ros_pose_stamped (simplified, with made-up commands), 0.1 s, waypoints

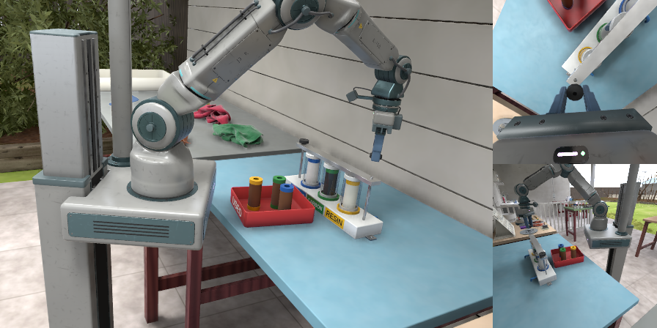R 593 140 231, -1 0 -100, 28 96 0, 31. Base. Camera 240 -913 557, 1 94 -34, 100 1 7
pose: {position: {x: 0.5931, y: 0.1396, z: 0.2311}, orientation: {x: -0.141, y: -0.990, z: 0.000, w: 0.004}}
gripper: {position: 0.0307}
base: {forward: 0.0000, left: 0.0000, turn_left: 0.000}

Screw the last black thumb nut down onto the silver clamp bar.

pose: {position: {x: 0.5926, y: 0.1405, z: 0.2065}, orientation: {x: -0.144, y: -0.990, z: -0.001, w: 0.003}}
gripper: {position: 0.0257}
base: {forward: 0.0000, left: 0.0000, turn_left: -0.001}
